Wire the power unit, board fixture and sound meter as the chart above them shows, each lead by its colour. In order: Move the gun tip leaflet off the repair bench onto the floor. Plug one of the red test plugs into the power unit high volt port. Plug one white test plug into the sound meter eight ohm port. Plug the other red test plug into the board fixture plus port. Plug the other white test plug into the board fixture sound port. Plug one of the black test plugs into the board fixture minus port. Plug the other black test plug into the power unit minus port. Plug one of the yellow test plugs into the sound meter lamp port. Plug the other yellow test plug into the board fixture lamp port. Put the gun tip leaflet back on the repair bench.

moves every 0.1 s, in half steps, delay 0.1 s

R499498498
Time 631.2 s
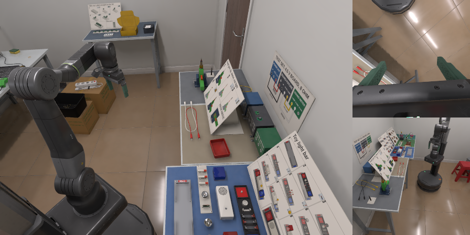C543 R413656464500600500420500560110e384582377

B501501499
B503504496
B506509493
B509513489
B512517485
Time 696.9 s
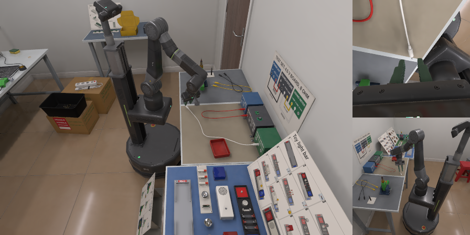C543 R505716507482591538410500457026e467601534

R495540512500492500500
R497532508
R498524505
R497516504
hold
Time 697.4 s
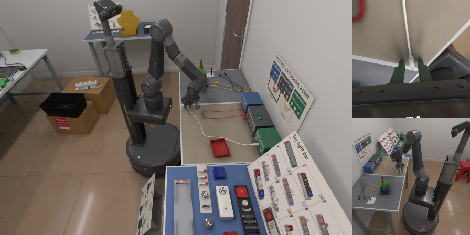C543 R504724509481591537411500454026e472602532

R498502501
R498500501499500498474
hold
hold
hold
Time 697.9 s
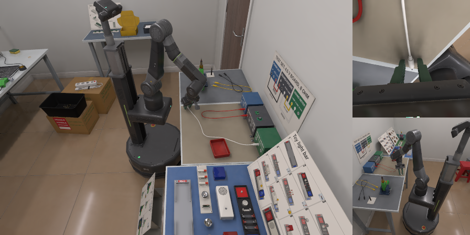C543 R504725509481591537411500454011e471602532

hold
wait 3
R501478502
R503456501500504500500
R508438498500512500500
R520432494501522502500
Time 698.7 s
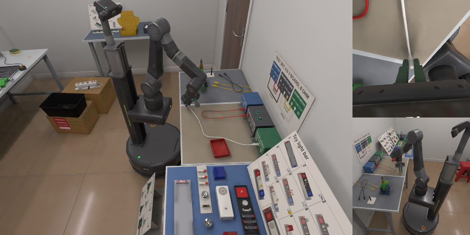C543 R505717509483591538409500458011e466600535

R543438487501536502500
R566450480500548500500
R582466471500556500500
R589478468500558500500
R590484465499558498500
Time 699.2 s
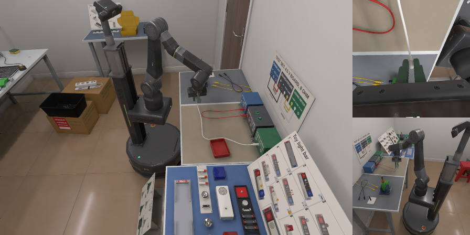C543 R521705503498591541400499496011e465600534

R589488463499558498500
R585492456499558498500
R583496451499558498500
R577498445499558498500
R572498438499558498500
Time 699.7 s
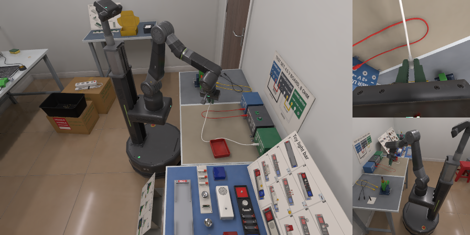C543 R546703490521591535415499553011e475604527

R566502432499558498500
R564506427499558498500
R559508423499558498500
R556508420499558498500
R553510419497558499500
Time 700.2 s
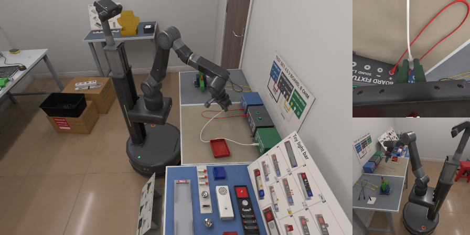C543 R562704472536591521450499586011e482609521

R550514423497556499500
R544518432499552498500
R536522443499544498500
R533528463498530501500
R534534483498518501500
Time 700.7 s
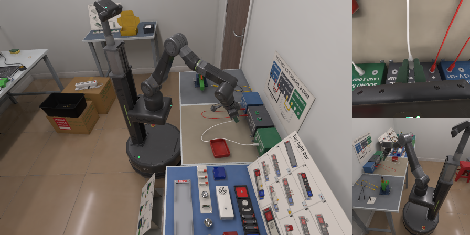C543 R576710453541591502496499600011e493617513

R539530493497510499500
R541520497
R534512501
R523508502500500500500
R513502503
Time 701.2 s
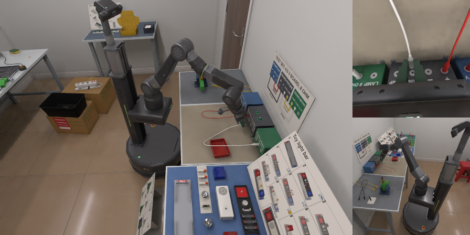C543 R585716452541591500500500600011e500623511

hold
hold
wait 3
R503498501
R507498501
R510498502
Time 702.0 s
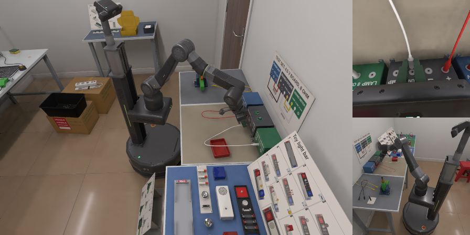C543 R587716452541591500500500600011e501623511

R510498502
R507498501
R507498501
R510496502
R510496502
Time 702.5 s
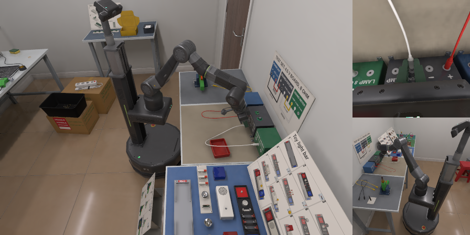C543 R589716452541591500500500600011e503624511

R512498501
R512498501
R512498501
R514498502
R516498501
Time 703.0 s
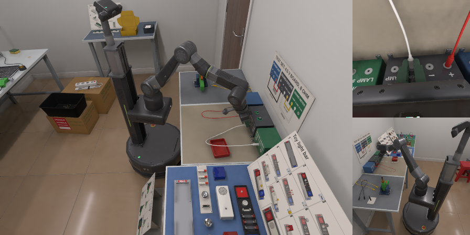C543 R591716452540592500500500600011e504626510

R519498502
hold
hold
hold
R503498501
R496498502
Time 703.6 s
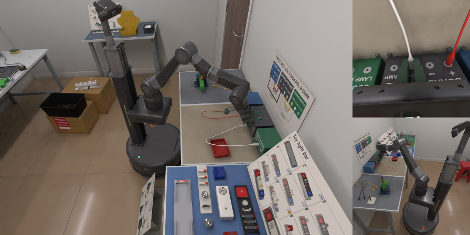C543 R592716452540592500500500600011e505627510

R494498501
hold
hold
R499498503500500500515
hold
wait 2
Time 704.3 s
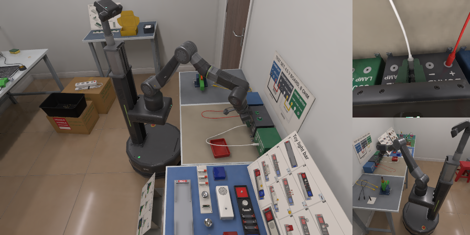C543 R592716452542591500500500600011e504626511

hold
hold
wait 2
R490478503
R480460510500498500500
R476450532501488497500
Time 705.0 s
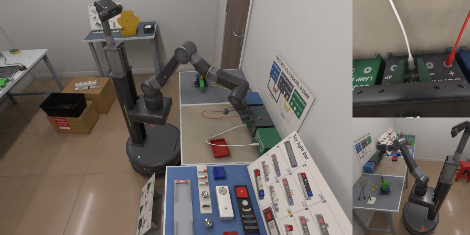C543 R591713452542591500500500600026e502623512

R481456559501478497500
R491474592501468497500
R501492616501460497500
R505502628501454497500
R504502631503452496500
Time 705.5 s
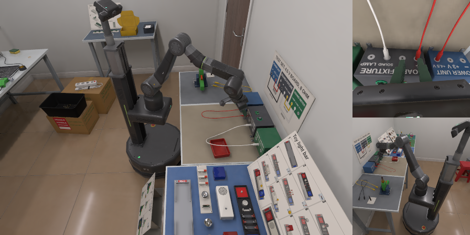C543 R588707471543590510477500597026e496617519

R502502631502452495500
R502502631502452495500
R502502631503454496500
R501502630504454498500
R501502630505452497500
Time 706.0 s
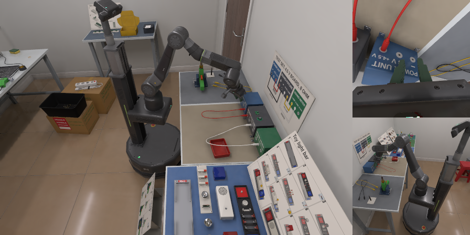C543 R589708510536588531434501575026e495612533

R500500628505452497500
R500502628505452497500
R499502629504454498500
R499502629504454498500
R499502626505452497500
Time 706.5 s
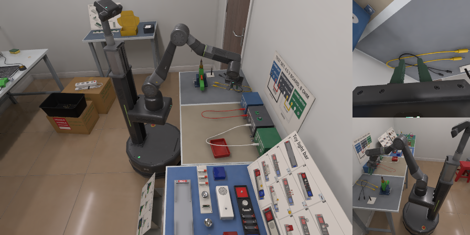C543 R589709541522586545410500544026e498613541

R499502624506452499500
R497502625506454499500
R497502625504454500500
R498502623504454500500
R498502615504456500500
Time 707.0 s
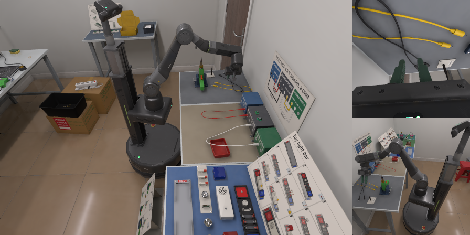C543 R588710579498584554400500496026e507619556

R498500606505460502500
R496500589505466502500
R495500570504474500500
R498498548504482498500
R499498532502488499500
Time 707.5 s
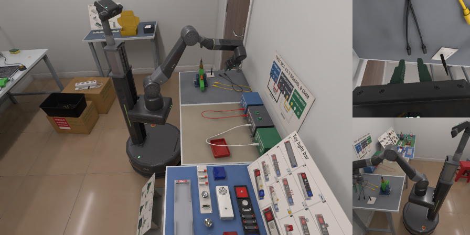C543 R588710602481582554406500467026e513625565

R498500514
R497498504501498502500
hold
hold
hold
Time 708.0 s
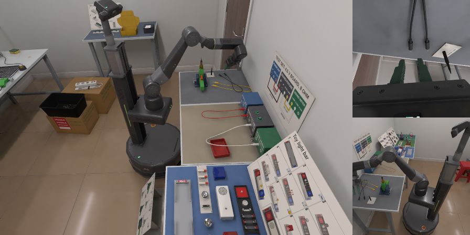C543 R588710606477582553408499461026e514627568

hold
R498498496
hold
hold
R496496497
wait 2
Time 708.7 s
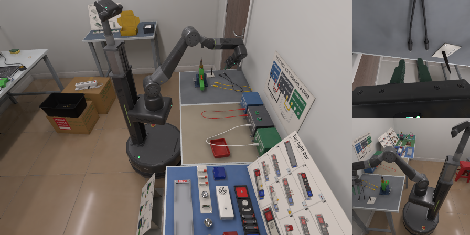C543 R587710606477582553408499461026e514626567

R497514504499504498500
R495530507499508498500
R492538511502510499500
R494540510502510499500
R495538507500508500500
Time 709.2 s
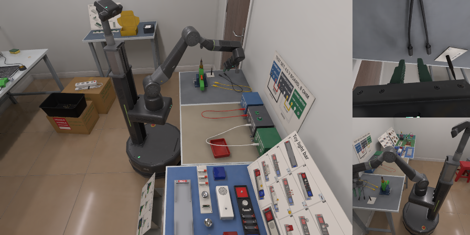C543 R587718608481581555405500467026e514627568

R496532505500506500500
R496522502
R496514502
R498506501
hold
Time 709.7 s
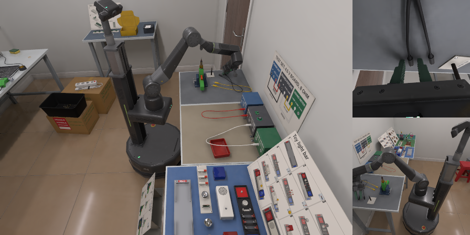C543 R586724609482581555405500470026e516628569

hold
R499498498499500498474
hold
R497498499
hold
hold
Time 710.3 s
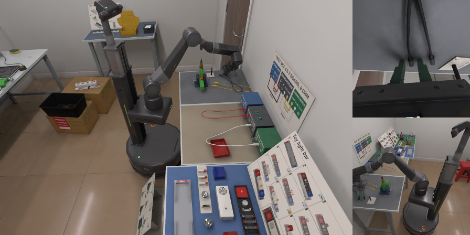C543 R586724609483582555405500470022e515628569

hold
hold
hold
hold
R497478499
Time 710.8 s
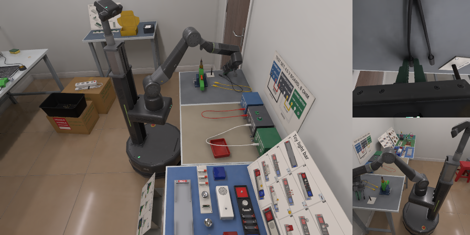C543 R586724609483582555405500470010e515628569

R498456496500502500500
R497434495500506500500
R495422487500512500500
R492416462500522500500
R488418437500530500500
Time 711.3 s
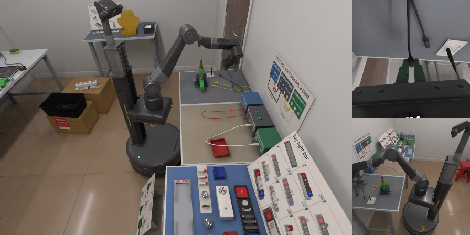C543 R586710607487582556403500476010e510623567

R481424415502536499500
R479434405500538500500
R478444396501538502500
R478452392501538502500
R476464387500540500500
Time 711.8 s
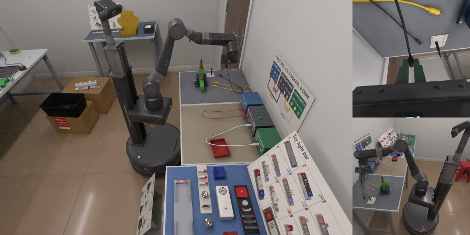C543 R581692582506581558401500511010e492609555

R475476385498542501500
R476488382498542501500
R479496380498542501500
R479504380500542500500
R479510380500540500500
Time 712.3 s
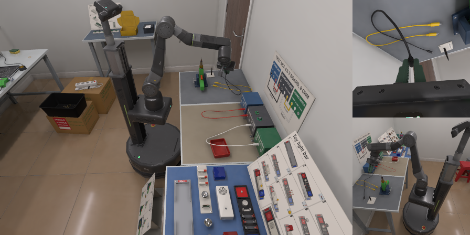C543 R576687551528581551412500548010e478603546

R479514380498540501500
R483516379497542499500
R487520378497542499500
R490522379498542501500
R494524379498542501500
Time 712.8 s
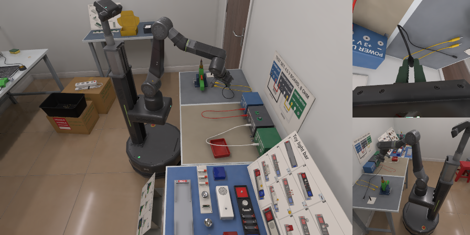C543 R572693514546582535440500580010e473602537

R498524377500542500500
R505526378500540500500
R508528379498540501500
R509532381498542501500
R511534385497540499500
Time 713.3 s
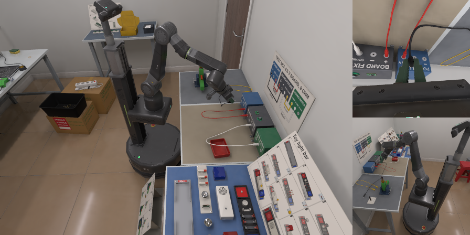C543 R573700481555582515475499597010e480606526

R509538399497536499500
R509538417499532498500
R517540449500522500500
R527542477498512501500
R537534497498506501500
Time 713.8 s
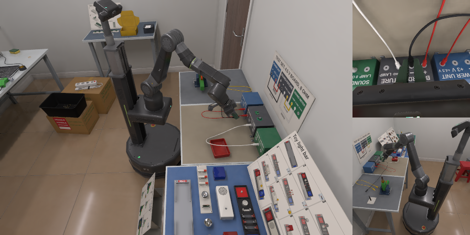C543 R577710462557582502498499600010e486611518

R541522501
R534512501
R523508502499500498500
R513502503
hold
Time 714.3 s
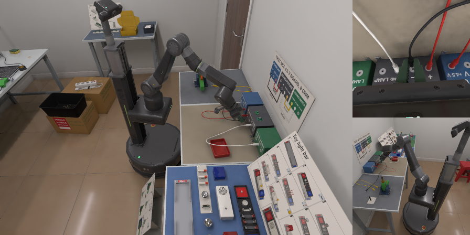C543 R586716462558582500500500600010e494617516

hold
hold
hold
hold
R499498503
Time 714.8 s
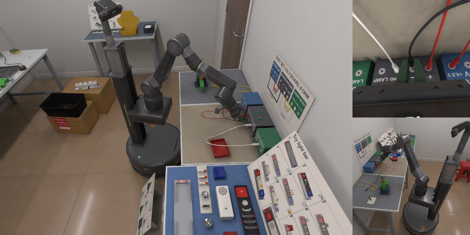C543 R586716462558582500500500600010e495617516

hold
hold
hold
R501498502
R505500504
R508500503501500502500
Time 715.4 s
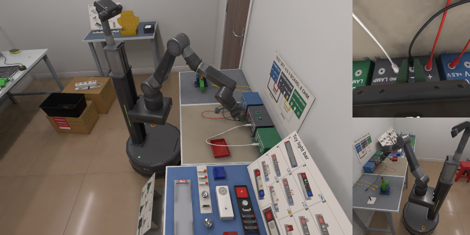C543 R586716462558582500500500600010e495617516

R510498502
R510496502
R510496502498500501500
R510498502
R510498502
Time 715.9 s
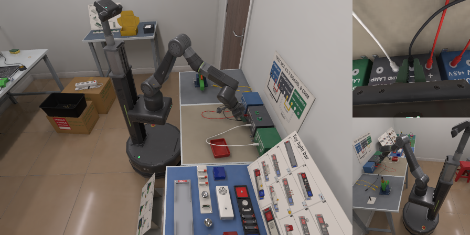C543 R589716462557582500500500600010e497618516

R510498502
R511498503
R513498503
R513498503
R514498502
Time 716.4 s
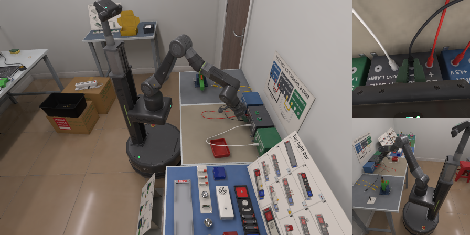C543 R591716462556583500500500600010e498619516

R517498503
R519498502
hold
hold
hold
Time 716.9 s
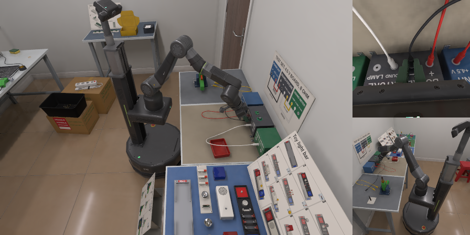C543 R592716462555583500500500600010e499620516

R503498501
R496498502
R495498503
hold
hold
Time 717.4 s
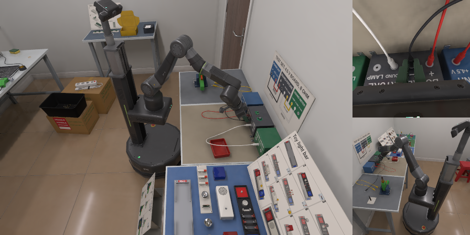C543 R592716462556583499500500600010e499619516

R497498504502500499516
R499498503
hold
R499498503
hold
hold
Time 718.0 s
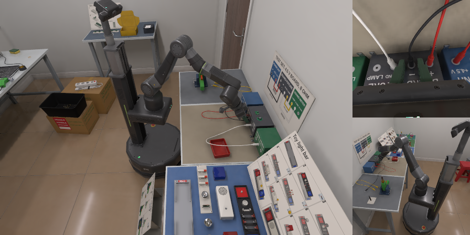C543 R592716463557582500500500600026e499619516

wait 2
R487482502
R477464507498498501500
R471454526498492501500
R475458551500486500500
R485474580500478500500
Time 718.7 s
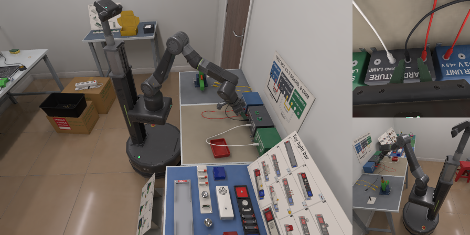C543 R588709466556583502497500600026e494615518

R493492605500470500500
R496502619500466500500
R495502622500464500500
R496502623502464499500
R495502622502464499500
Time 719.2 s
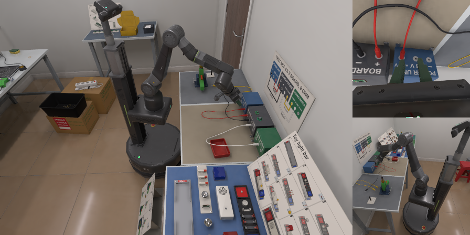C543 R586707499553582520465500594026e488609530

R495502622500464500500
R495504622500464500500
R495504622500466500500
R494502620501466502500
R492500621503464501500
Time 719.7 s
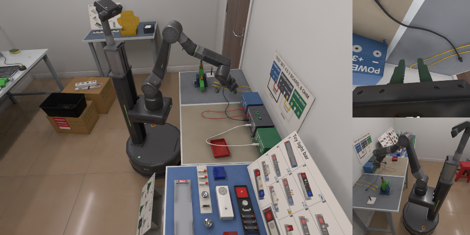C543 R584709531544583535437500577026e487607540

R494504620502464499500
R493504618500464500500
R493502618500466500500
R493502609502468499500
R492502598502470499500
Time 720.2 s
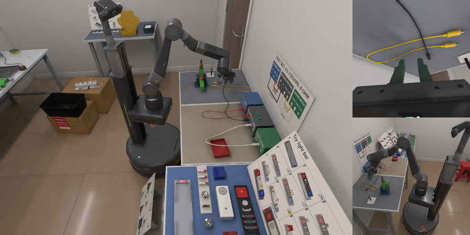C543 R582710563530582548415500553026e489607549

R494500580502476499500
R494500564500480500500
R496500545500486500500
R497500529500492500500
R497498515502496499500
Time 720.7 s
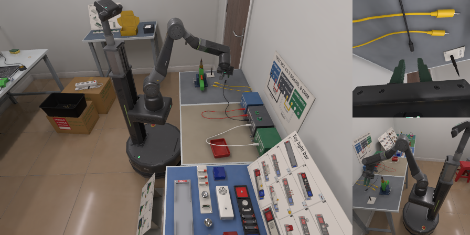C543 R582711578522582552408500539026e491609554

hold
hold
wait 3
R499498498
R498498496
hold
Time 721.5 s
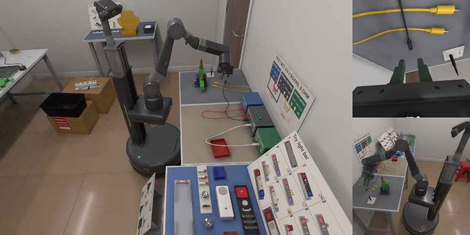C543 R581710579522582553408500538026e491609554

hold
hold
R499512503500498500500
R501528506500494500500
R504540507500494500500
R504542507500496500500
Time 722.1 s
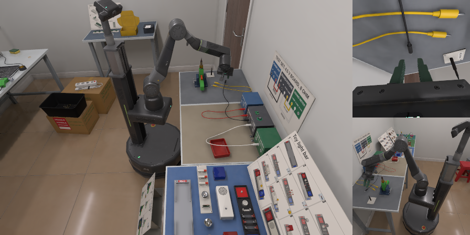C543 R582715580520582553407500536026e494610555

R501538506500496500500
R500532504
R499522503
R498514501
hold
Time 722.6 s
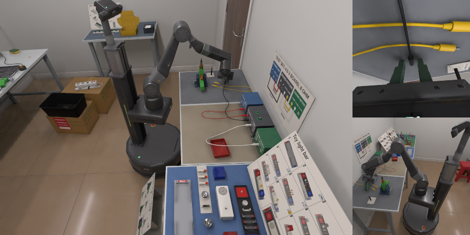C543 R583724581519582554406500534026e500614555

R497500499
R497498499500500500474
hold
hold
hold
hold
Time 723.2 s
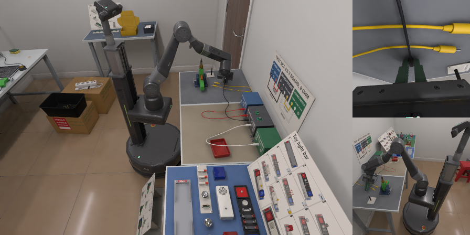C543 R582724581519582554406500534010e500614556

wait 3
R499478498
R497456495500504500500
R489438483500512500500
R481436467500522500500
R467448436500536500500
